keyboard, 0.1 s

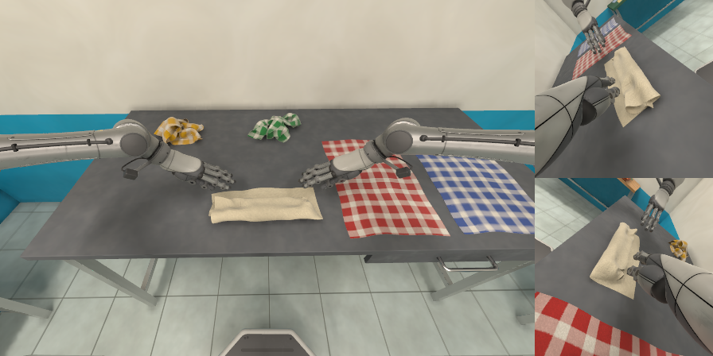R 218 521 416, 0 100 1, -100 0 8, 42, tips 30 102 104, 29 155 105, 5 165 110, -19 156 106. L -220 522 411, -1 100 0, -100 -1 -9, 38, tips 30 -105 101, 28 -152 109, 5 -166 110, -19 -156 106. Base. Head 0 48. Camera 1387, 0 75 67, 100 0 0

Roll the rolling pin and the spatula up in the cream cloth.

R> a2 f5 w1 x2 L> d3 f4 w1 x1
